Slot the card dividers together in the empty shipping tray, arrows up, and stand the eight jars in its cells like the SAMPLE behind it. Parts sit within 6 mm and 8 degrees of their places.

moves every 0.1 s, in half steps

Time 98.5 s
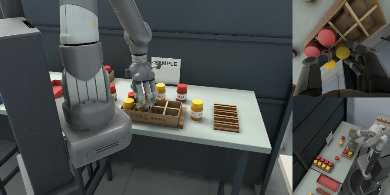C528 R494625474504600494550493414043t500470676i530520676m500537679r470520676e457478428

R497468501t500496500i500505500m500504500r500505500
R487460513t500488500i500516501m500510499r500517501
R471462530t500485500i500520502m500510499r500520502
R452472552t500488500m500505499r500517501
R438484567499500502500i500510501m500499500r500510501
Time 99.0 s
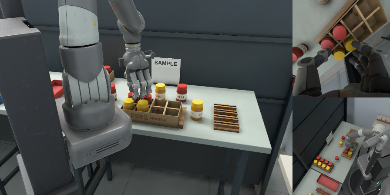C528 R486616483504600494550493414066t500457676i530540678m500546679r470540678e458477421

R432492573501500503500m500497500
R431496575r500502500
R430498573504500502500
R432502573
R432504573
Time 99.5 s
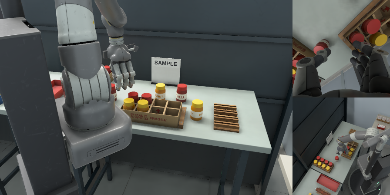C528 R467615504503600495550494414066t500455676i530543678m500544679r470543678e449480433

R434506570503500504500m500499499
R444508559
R457510546
R474510530
R486510515
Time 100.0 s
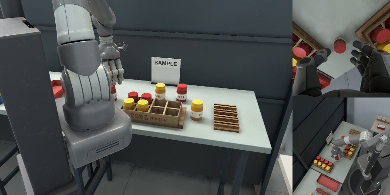C528 R455618517502600496550496414064t500455676i530543678m500543678r470543678e442485444

R495508506e487506507
R499506502e491504504
hold
hold
hold
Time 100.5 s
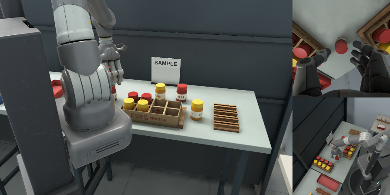C528 R454619517502600496550496414065t500455676i530543678m500543678r470543678e440486445

R500500500
R500502500t500504500i500495500m500496500r500496500
R501512498t500512500i500488500m500488500r500488500
R501524498t500512500i500488500r500488500
R500530500t500512500i500487500m500488500r500488500
R500528500t500513500i500489500m500488500r500488500
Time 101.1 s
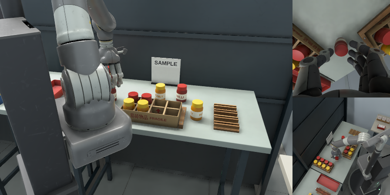C528 R454623517502600496550496414043t500466676i530531678m500532678r470531678e440488448

R501522498t500503499i500498499m500499500r500499500
R501516498t500504498i500500499m500498499r500500499
R501512498t500505498m500497498
Rt500509498i500496499m500492498r500496499
R501504498t500509499m500491499
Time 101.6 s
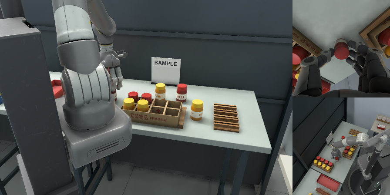C528 R454627517502600497550496414040t500469675i530527677m500532678r470528677e439489450

Rt500510498i500495500m500490499r500496500
R501502498i500497500r500497500
R501498498t500510498m500488498
R501484498t500510497i500498499
R503462499t500511497m500486497r500498499
